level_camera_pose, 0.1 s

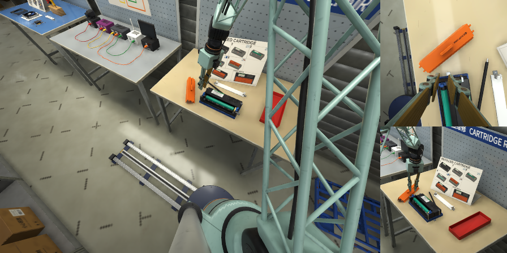R 87 634 675, -14 99 -3, 75 12 65, 26. Camera 759, 0 88 48, 100 0 0
R522658419486599497575512565026

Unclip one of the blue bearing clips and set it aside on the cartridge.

R524660414496600498561504579026
